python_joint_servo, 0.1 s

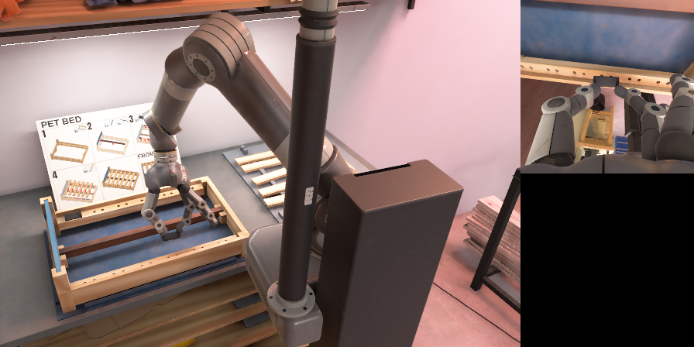R joints -67 35 -39 113 19 73 68, 371 303 136, -34 6 -94, 10 -99 -10, 23, tips 0 -24 176, 30 109 168, 0 23 178, -30 109 169. Torso joints 836. Base. Camera -590 444 919, 78 -32 -54, -36 -93 3
arm.servo_j([-1.172, 0.612, -0.679, 1.975, 0.335, 1.273, 1.181])
arm.gripper.move(0.023)
arm.move_thumb(0.000, -0.024, 0.176)
arm.move_index(0.030, 0.109, 0.168)
arm.move_middle(0.000, 0.023, 0.178)
arm.move_ring(-0.030, 0.109, 0.169)
torso.move(0.836)
base.move(0.000, 0.000, 0.000)

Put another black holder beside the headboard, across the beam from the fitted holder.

arm.servo_j([-1.221, 0.637, -0.644, 1.912, 0.371, 1.284, 1.254])
arm.gripper.move(0.008)
arm.move_thumb(0.000, -0.022, 0.175)
arm.move_index(0.030, 0.107, 0.169)
arm.move_middle(0.000, 0.020, 0.177)
arm.move_ring(-0.030, 0.108, 0.170)
